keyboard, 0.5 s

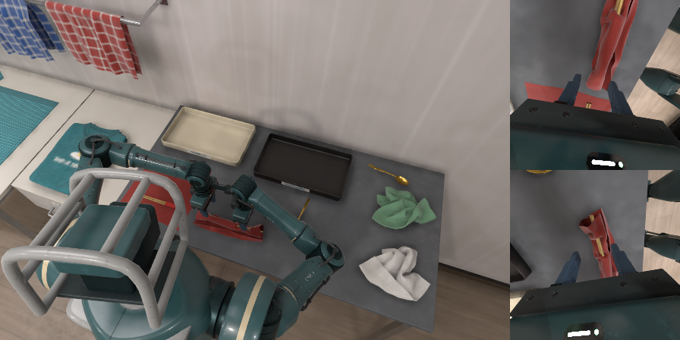R -53 1035 493, 1 100 0, -35 0 -94, 56. L -188 1035 543, 0 100 1, -34 1 -94, 50. Base. Camera 1122, -2 83 56, 100 3 0

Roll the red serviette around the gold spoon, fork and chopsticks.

R> a30 f13 s19 q3 x27 L> a26 f12 s20 x23
